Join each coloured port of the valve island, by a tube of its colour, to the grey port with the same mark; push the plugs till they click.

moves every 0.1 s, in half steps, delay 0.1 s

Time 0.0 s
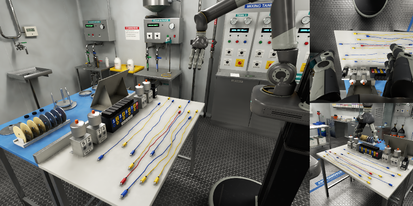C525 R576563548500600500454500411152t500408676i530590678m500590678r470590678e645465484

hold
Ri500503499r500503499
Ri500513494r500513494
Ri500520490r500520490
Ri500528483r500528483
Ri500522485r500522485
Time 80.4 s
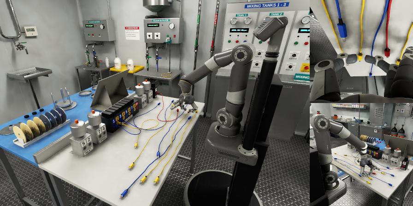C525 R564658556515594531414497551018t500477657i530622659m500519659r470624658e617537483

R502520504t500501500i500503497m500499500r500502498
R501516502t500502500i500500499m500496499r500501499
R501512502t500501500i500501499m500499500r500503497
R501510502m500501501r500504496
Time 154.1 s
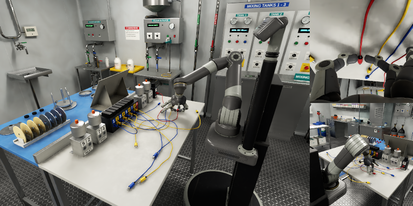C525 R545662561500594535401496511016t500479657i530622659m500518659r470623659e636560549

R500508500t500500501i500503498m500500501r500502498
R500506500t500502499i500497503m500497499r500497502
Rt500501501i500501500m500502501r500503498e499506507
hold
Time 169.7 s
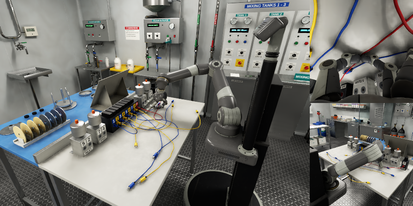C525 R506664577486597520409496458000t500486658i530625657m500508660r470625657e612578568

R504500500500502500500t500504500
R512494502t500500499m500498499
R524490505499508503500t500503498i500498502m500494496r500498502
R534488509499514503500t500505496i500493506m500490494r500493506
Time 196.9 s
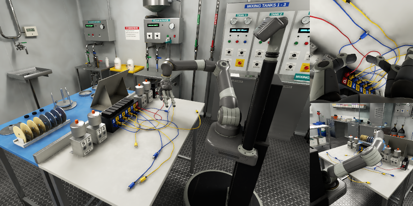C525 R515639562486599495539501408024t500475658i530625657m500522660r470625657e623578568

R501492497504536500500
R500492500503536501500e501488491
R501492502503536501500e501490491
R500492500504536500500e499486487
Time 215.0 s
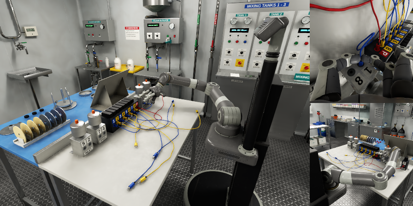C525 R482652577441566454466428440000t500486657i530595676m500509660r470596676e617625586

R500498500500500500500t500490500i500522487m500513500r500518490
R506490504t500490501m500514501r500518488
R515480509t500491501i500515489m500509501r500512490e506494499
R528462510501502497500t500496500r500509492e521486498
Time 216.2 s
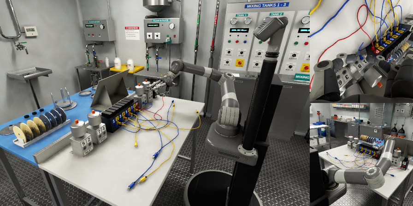C525 R511630572446580473440441446024t500475658i530624657m500523660r470620661e642601577

R593488469508524477500e566440446
R595494468508524477500e562446441
R596500470508524477500e560450437
R597506472507524475500e555460440
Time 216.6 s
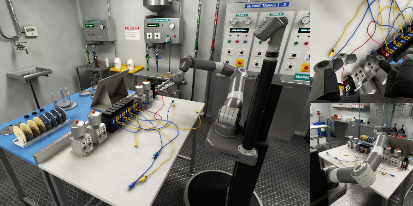C525 R532627566456589489422456456024t500475658i530624657m500523660r470620661e658588565

R597510472507524475500e548490460
R595516473507524475500e541520485
R592522476508524477500e534534498
R589532475508526477500e529540503
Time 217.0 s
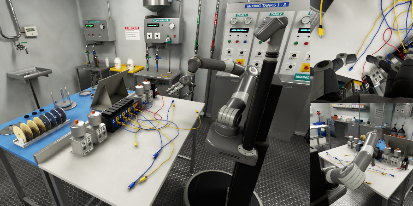C525 R554630560471596502408473470024t500475658i530624657m500523660r470620661e670586555

R588540476507526475500e525542507
R583548480506522478500e521552513
R575558481505518481500e519562518
R557564486503512486500e513570521
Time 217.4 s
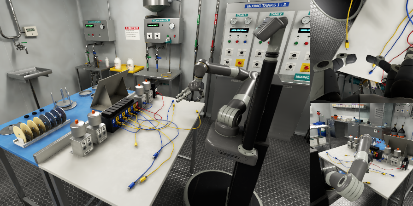C525 R574638555488599512401489488024t500475658i530624657m500523660r470620661e677597556

R539564490501506491500e514564513
R522552495e513544505
R507534497
R500516500
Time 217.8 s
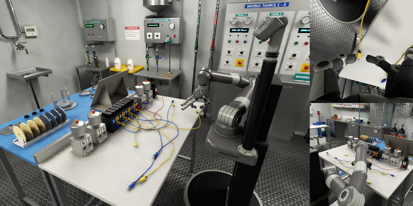C525 R584652553495599514400496494024t500475658i530624657m500523660r470620661e681611559

R500506500
hold
hold
R500510504500502500500t500504500m500496500
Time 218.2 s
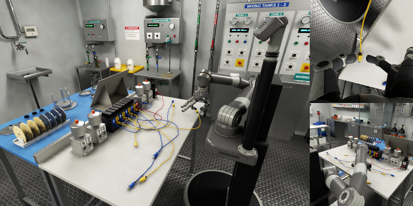C525 R584654552495599513400496494024t500475658i530624657m500523660r470620661e681612559

R499522509t500502499i500499500m500497499r500504496
R500530511t500503500i500500499m500497500r500505495
R502534510500502500500i500500499m500498499r500505496
R501530506t500503499i500497503m500496498r500503498e503522503
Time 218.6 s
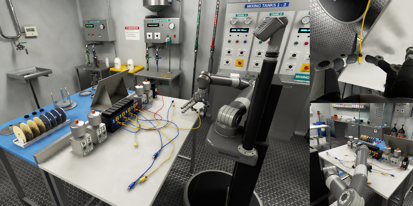C525 R584658554496599513400496495019t500477657i530623658m500520660r470619662e682614559

R500524504t500499500i500501500m500499500r500505495e500520504
R499516503t500501499i500500501m500497499r500502498
R500510500i500502499m500500501r500503498
Rt500502499i500497502m500497499r500498502
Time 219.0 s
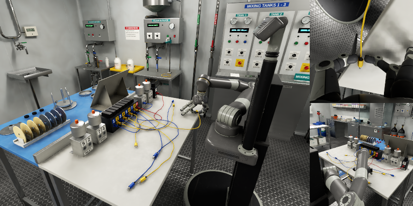C525 R584664555496599513400496496016t500478657i530624658m500517659r470623658e683617559

Rt500500501i500500499m500502501r500501499
Rt500500502i500503497m500502501
Ri500505496r500504496
Rt500503502m500497501r500503497
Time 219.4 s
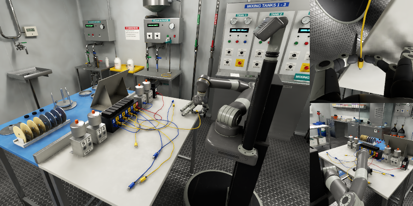C525 R584664555495599513400496496015t500479657i530621661m500518659r470622660e683618559

Rt500504501m500496500
Rt500504501i500501499m500495500
Rt500504501m500495500
Rt500503501m500495501
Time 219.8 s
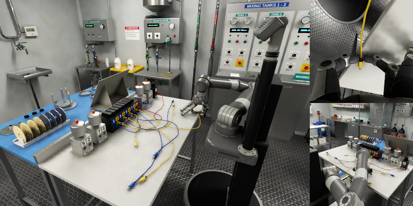C525 R584664555496599513400496496008t500483657i530625657m500515660r470621660e683618559

Rt500503501m500495501
Rt500498500m500499500
Rt500500499i500498501m500498498r500503498
Rt500502499i500495505m500496498r500499501
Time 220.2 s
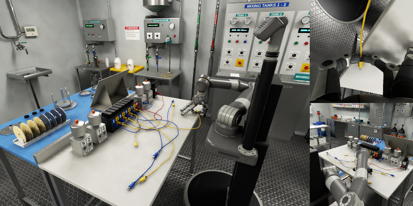C525 R584664555496599513400496496002t500485658i530625657m500511660r470621660e683617559

Ri500493506r500496503
R500500500i500492506r500494505
R498490501i500492506r500494504
R498478501i500492506r500494504
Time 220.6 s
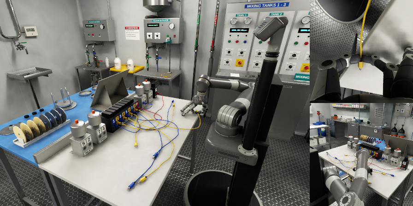C525 R584664555496599513400496496001t500485657i530619662m500510660r470618663e683618559

R499482498i500492505m500496498r500495504
Ri500494504m500497499r500494504
Ri500497502r500496502
Rr500501499
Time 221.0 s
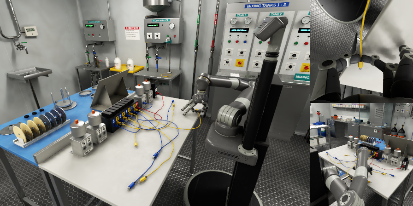C525 R584661555495599513400496496001t500485657i530609668m500510660r470612667e682616559

R496496502i500501499r500501499
R479474507m500497498
R459452511500498500500r500498501e455464528
R439454515503490501500i500499501r500498501e438466537
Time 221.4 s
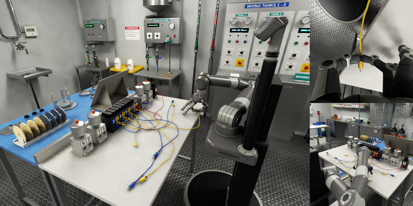C525 R582658556495599513400496496000t500486657i530609669m500509660r470610668e680613561

R425468519503482503500r500498501e432472540
R424480520502476504500t500502499i500497502m500496498r500498502e437480536
R428486520502472506500m500497498r500498501e447490529
R430492519505470507500t500503499i500497502m500496498r500497502e450496526
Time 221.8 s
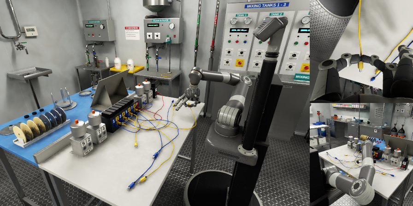C525 R567651560493599514402495483000t500486657i530608669m500508660r470608669e666607569

R428496520505468507500i500495503m500495498r500496502e452500525
R428498520502468506500i500493504m500495497r500493504e453500522
R431498521502470506500t500504498m500494496r500493504e455504521
R430500519505470507500i500495503m500493496r500493504e454506520
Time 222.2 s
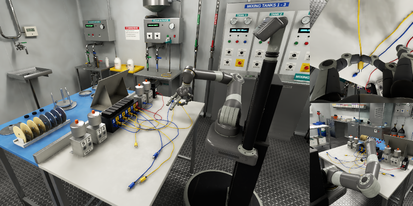C525 R551649564486598513409492460000t500486657i530603672m500508660r470604672e654605574

R430500519505470507500i500495502r500495502e456508519
R429502522505468507500t500505498e455508517
R429504522503468507500r500497501e454508515
R431504521503470507500i500498501e456512514
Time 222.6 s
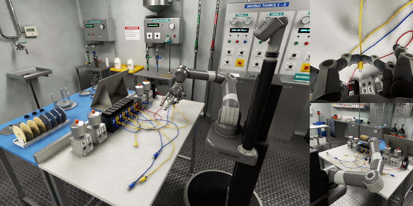C525 R534649569479597512421491439000t500486657i530596676m500508660r470596676e643606579

R431504521505470507500e453512513
R431504521504470505500e453514513
R429506522502470506500
R428508524503470507500
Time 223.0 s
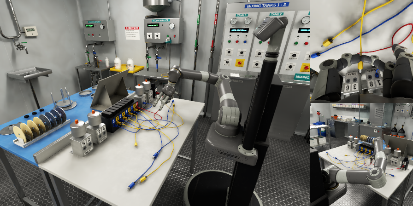C525 R518650573473596509438490422000t500487658i530595676m500508660r470595676e632608582

R426508525505474507500
R430508525504482505500e446510506
R440508523502490504500e450512504
R458506518e461506501
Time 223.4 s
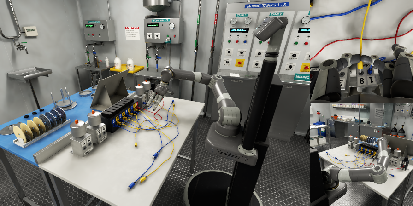C525 R502652579469595505455490411000t500487658i530594676m500508660r470595676e619609583

R474500511e478502500
R489498505t500504498m500493496
Rt500502499i500502499m500495498r500501500
Ri500506497m500496498r500506497
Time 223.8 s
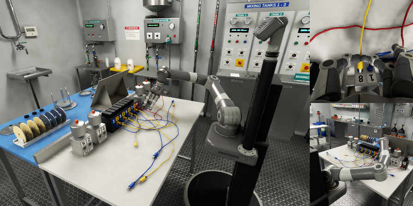C525 R495653582468595504456489411000t500487658i530594676m500508660r470595676e613610583

Ri500509496r500508496
Ri500509496r500508496
Ri500506496r500507497
hold
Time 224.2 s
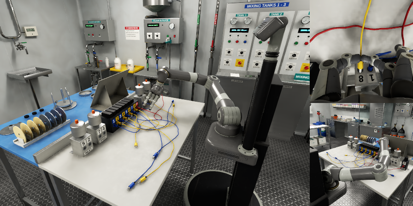C525 R496653582468595505456489411000t500487658i530603673m500508660r470602673e614610583

R500498500498500501500
R498496501492498501500i500502499r500502498
R499496503482498503500
R499498503476498504500
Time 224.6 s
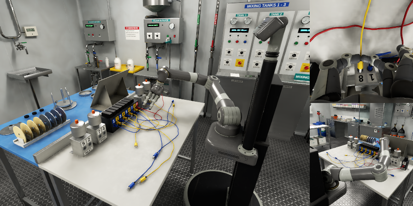C525 R495652582467595502457487411000t500487658i530606670m500508660r470606671e614611583

R502500504469496504500
R500500504463496505500e492546508
R500502504463496505500
R500502504464496507500m500495498r500498501
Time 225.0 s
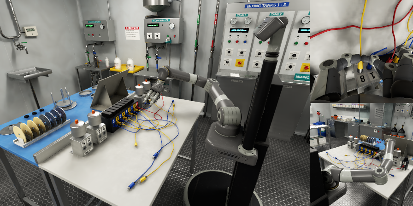C525 R495652582464591479459465416000t500487658i530607670m500508660r470608669e613619585

R501500502466496506500m500496498
R500500504472496505500r500499501
R499500503480498504500
R500500500487500501500
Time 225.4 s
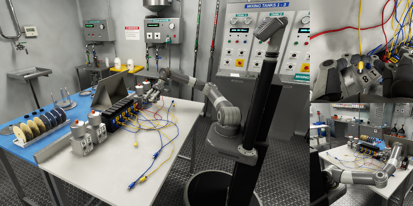C525 R495652582462581456464443426000t500487658i530607670m500508660r470607670e612626586

hold
hold
hold
hold
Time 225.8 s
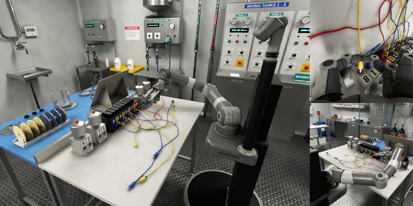C525 R495652582461578451465439429000t500487658i530607670m500508660r470607670e611628586

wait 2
R505498496e504510500
R512500493
R515500494
R513500495
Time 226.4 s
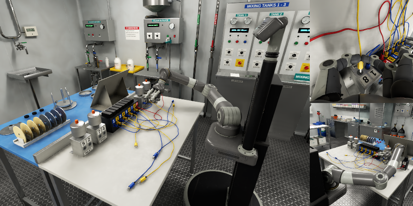C525 R497652581461578452464439429000t500487658i530607670m500508660r470607670e612629586

R507500495
hold
hold
R494504501499498498500
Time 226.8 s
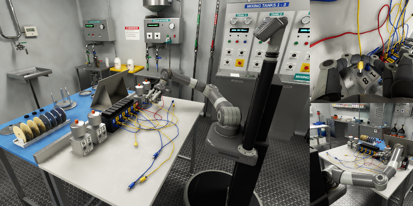C525 R498652581461578452465439429000t500487658i530607670m500508660r470607670e614629586

R484506503498496494500
R472508505494494492500
R464510507493494490500
R468508507497496493500
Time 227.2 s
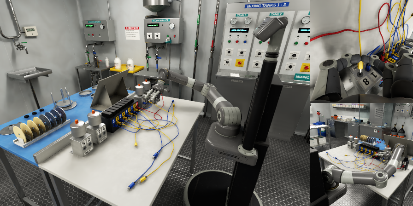C525 R495653581465578449464438430000t500487658i530607670m500508660r470607670e608627585

R477504508
R485500506
R489500505
R489500505
